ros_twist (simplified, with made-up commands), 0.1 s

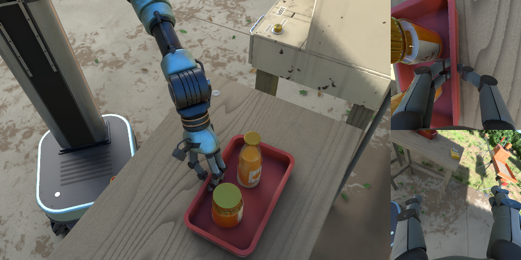R 409 -263 165, 62 65 -45, 78 -47 40, 126, tips 0 -75 146, 12 74 147, -12 74 147. L 528 431 27, 45 4 -89, -69 -62 -38, 0, tips 0 8 144, 12 -9 147, -12 -5 146. Camera 924 355 757, -60 9 -80, 23 97 -7

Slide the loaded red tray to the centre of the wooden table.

right_twist: {linear: {x: 0.000, y: 0.000, z: 0.000}, angular: {x: 0.00, y: 0.00, z: 0.00}}
right_gripper: {position: 0.126}
right_thumb: {thumb_x: 0.000, thumb_y: 0.000, thumb_z: 0.000}
right_index: {index_x: 0.000, index_y: 0.000, index_z: 0.000}
right_middle: {middle_x: 0.000, middle_y: 0.000, middle_z: 0.000}
left_twist: {linear: {x: -0.008, y: -0.130, z: 0.000}, angular: {x: 0.00, y: 0.01, z: -0.04}}
left_gripper: {position: 0.000}
left_thumb: {thumb_x: 0.000, thumb_y: 0.000, thumb_z: 0.000}
left_index: {index_x: 0.000, index_y: 0.000, index_z: 0.000}
left_middle: {middle_x: 0.000, middle_y: 0.000, middle_z: 0.000}
